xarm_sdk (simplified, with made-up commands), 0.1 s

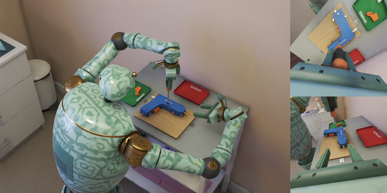R 568 -166 123, -25 88 -40, 96 27 -1, 56. L 523 10 199, -1 -1 -100, 61 79 -1, 31. Base. Camera -444 -1042 1514, 44 56 -70, 79 -61 0
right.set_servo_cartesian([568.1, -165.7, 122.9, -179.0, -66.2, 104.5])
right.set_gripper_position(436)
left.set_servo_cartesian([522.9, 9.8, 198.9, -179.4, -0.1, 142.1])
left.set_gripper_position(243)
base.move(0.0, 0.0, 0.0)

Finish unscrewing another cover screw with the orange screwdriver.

right.set_servo_cartesian([568.4, -165.8, 122.8, -178.9, -66.2, 104.4])
right.set_gripper_position(440)
left.set_servo_cartesian([523.1, 10.1, 195.2, -179.5, -0.4, 144.3])
left.set_gripper_position(0)
